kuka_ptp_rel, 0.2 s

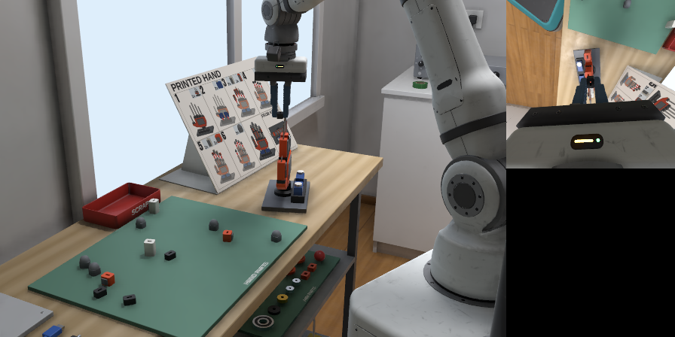R joints 7 25 91 0 64 41, 607 -64 235, -1 0 -100, 74 68 0, 13. Torso joints 475. Base. Camera -359 812 600, 72 -59 -36, -64 -77 0

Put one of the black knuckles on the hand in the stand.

PTP_REL {A1 1.16, A2 0.68, A3 -0.75, A4 0.00, A5 0.05, A6 -1.16}
GRIP(0.0)
